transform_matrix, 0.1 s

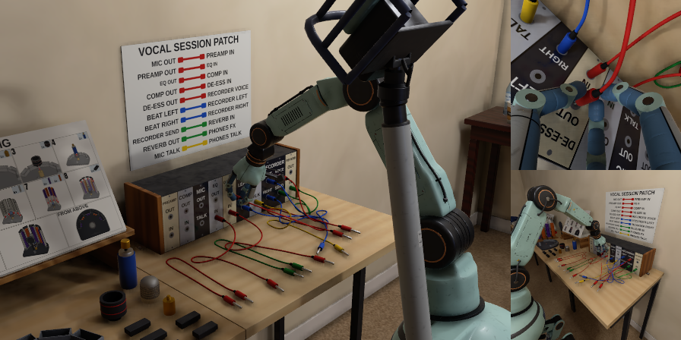R 590 27 106, 47 -1 -88, -21 97 -12, 14, tips 0 -20 146, 11 7 147, -9 6 147. Base. Camera -596 1187 782, 65 -68 -33, -72 -69 0
matrix: -0.858 -0.215 0.467 0.590 -0.246 0.969 -0.005 0.027 -0.452 -0.119 -0.884 0.106; gripper: 0.014; thumb: 0.000 -0.020 0.146; index: 0.011 0.007 0.147; middle: -0.009 0.006 0.147
base: 0.000 0.000 0.000

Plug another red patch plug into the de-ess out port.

matrix: -0.858 -0.215 0.467 0.590 -0.245 0.969 -0.005 0.027 -0.451 -0.119 -0.884 0.106; gripper: 0.009; thumb: 0.000 0.004 0.133; index: -0.018 -0.010 0.123; middle: 0.018 -0.010 0.123
